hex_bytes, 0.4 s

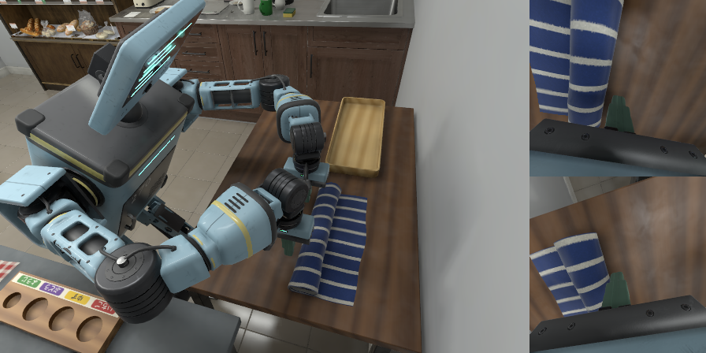R 6 654 430, 1 100 -1, -94 1 34, 0. L 65 654 602, 1 100 1, -94 0 34, 0. Base. Camera 705, -6 68 73, 100 8 0

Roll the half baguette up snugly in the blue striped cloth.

80776B949800800800FFF80775F951800800800FFF800800800
